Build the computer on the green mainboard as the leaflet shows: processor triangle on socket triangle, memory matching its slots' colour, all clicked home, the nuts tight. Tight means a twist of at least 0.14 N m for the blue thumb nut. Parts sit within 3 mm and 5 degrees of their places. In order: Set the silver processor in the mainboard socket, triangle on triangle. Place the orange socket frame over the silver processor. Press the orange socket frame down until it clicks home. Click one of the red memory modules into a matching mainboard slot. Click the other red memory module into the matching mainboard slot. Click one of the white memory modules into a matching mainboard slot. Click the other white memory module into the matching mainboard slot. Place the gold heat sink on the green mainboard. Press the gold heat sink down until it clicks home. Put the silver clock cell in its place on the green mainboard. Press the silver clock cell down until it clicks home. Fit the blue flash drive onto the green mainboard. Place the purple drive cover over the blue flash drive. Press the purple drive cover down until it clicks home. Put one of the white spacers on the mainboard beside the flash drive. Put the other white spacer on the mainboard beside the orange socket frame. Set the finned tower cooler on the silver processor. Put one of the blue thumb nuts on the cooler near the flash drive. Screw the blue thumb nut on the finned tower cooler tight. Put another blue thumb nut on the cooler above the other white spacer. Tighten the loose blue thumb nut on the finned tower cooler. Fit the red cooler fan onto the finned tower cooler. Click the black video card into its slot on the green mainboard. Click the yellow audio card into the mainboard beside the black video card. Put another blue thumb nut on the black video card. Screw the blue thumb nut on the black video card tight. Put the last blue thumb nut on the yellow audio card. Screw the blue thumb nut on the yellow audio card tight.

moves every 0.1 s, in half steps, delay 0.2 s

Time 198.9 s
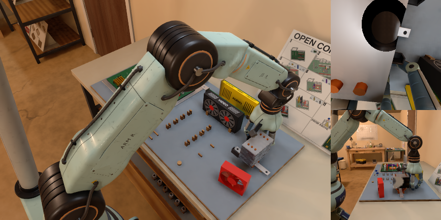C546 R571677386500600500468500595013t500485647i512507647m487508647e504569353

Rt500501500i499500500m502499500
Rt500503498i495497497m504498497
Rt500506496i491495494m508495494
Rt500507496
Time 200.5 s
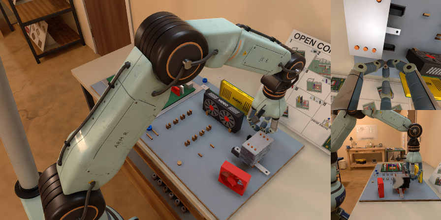C546 R566657389500600500467500594007t500488646i509505646m490506646e495561351

R408470562500488500500
R408488562501488502500
R411502563501488502500
R411510563501488502500
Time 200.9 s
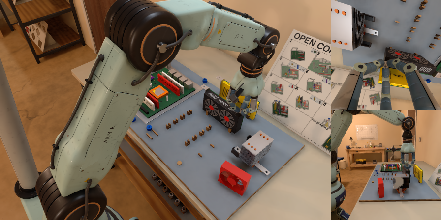C546 R547650403501600500458500591007t500488646i509505646m490506646e484554352

R407518565501488502500
R408524562501488502500
R408528562501488502500
R410530561500488500500
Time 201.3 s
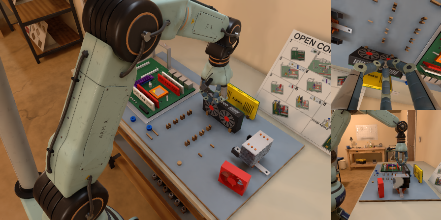C546 R527654417500600500450500587007t500488646i509505646m490506646e477553356

R409530564500488500500
R410528561501488502500
R421526556501490502500
R431524546501490502500
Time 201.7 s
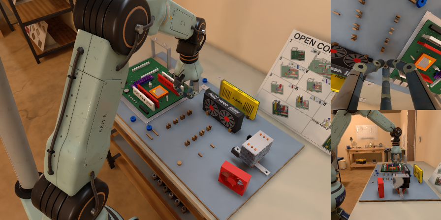C546 R509660429501600500443501582007t500488646i509505646m490506646e473554363

R454518533
R472512519501496502500
R488504508
R497500504
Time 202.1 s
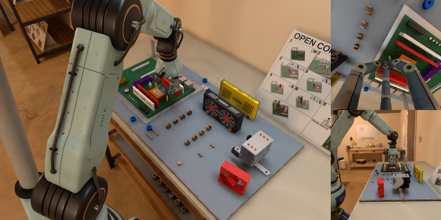C546 R496665438500600500438500578007t500488646i509505646m490506646e471557368

R500500500i494494496m506496497
hold
hold
hold
